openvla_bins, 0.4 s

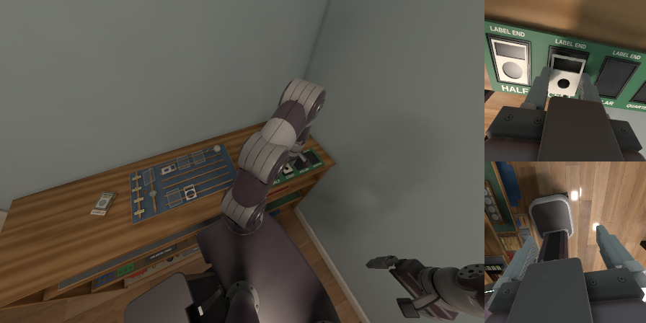R 401 331 439, 0 55 83, 52 71 -47, 94. L 224 21 829, 0 55 84, 92 -33 22, 47. Base. Head 59 56. Camera 741, 0 -55 -83

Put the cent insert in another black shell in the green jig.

128 128 128 128 128 128 255 128 130 133 128 129 127 121 128 128 128 128 128
